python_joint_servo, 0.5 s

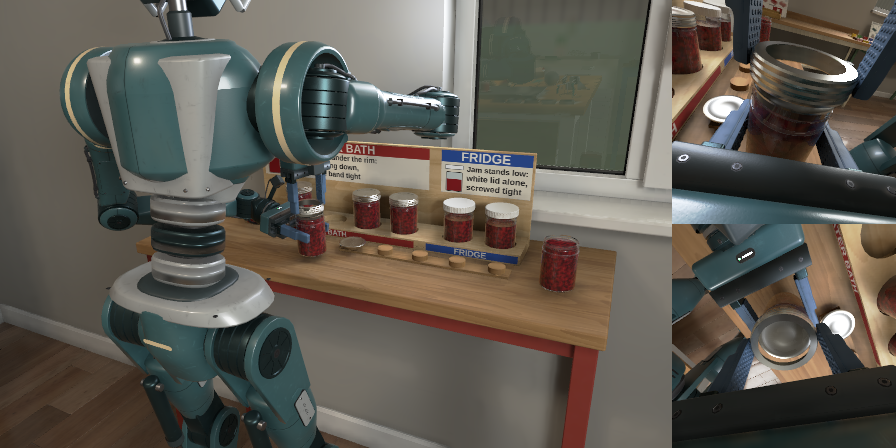R joints 78 20 -91 113 -102 90 -161, 346 -16 131, -1 0 -100, 96 -28 -1, 72. L joints 15 29 -46 95 112 -54 92, 344 -29 63, -10 -98 -18, -100 10 0, 67. Torso joints 473. Base. Camera -659 -641 531, 82 45 -36, 47 -88 -5
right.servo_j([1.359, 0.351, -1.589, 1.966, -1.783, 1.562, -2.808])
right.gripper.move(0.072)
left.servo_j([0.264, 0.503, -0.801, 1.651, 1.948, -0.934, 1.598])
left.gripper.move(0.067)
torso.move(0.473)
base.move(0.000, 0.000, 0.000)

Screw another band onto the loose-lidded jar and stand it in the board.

right.servo_j([1.343, 0.353, -1.610, 1.961, -1.808, 1.551, -2.811])
right.gripper.move(0.061)
left.servo_j([0.264, 0.504, -0.801, 1.654, 1.949, -0.934, 1.598])
left.gripper.move(0.057)
